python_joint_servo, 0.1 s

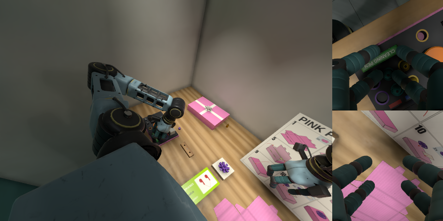R joints 82 24 -82 92 -97 94 -64, 478 -55 116, 0 0 -100, 65 -76 0, 36, tips 19 -26 131, 19 26 131, -19 26 131, -19 -26 131. L joints 59 95 -85 137 78 -95 -76, 214 378 41, -37 22 -90, 51 86 0, 18, tips 19 18 131, 19 -17 132, -19 -14 131, -19 14 131. Torso joints 642. Base. Head 60 46. Camera 93 71 563, 35 60 -72, 86 -51 0
right.servo_j([1.430, 0.425, -1.437, 1.601, -1.700, 1.647, -1.110])
right.gripper.move(0.036)
right.move_thumb(0.019, -0.026, 0.131)
right.move_index(0.019, 0.026, 0.131)
right.move_middle(-0.019, 0.026, 0.131)
right.move_ring(-0.019, -0.026, 0.131)
left.servo_j([1.027, 1.658, -1.484, 2.395, 1.364, -1.664, -1.321])
left.gripper.move(0.018)
left.move_thumb(0.019, 0.018, 0.131)
left.move_index(0.019, -0.017, 0.132)
left.move_middle(-0.019, -0.014, 0.131)
left.move_ring(-0.019, 0.014, 0.131)
torso.move(0.642)
base.move(0.000, 0.000, 0.000)
head.move(1.041, 0.804)

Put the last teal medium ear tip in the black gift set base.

left.servo_j([1.032, 1.666, -1.478, 2.402, 1.372, -1.670, -1.325])
left.move_index(0.019, -0.018, 0.131)
left.move_middle(-0.019, -0.018, 0.131)
left.move_ring(-0.019, 0.017, 0.131)
head.move(1.038, 0.804)
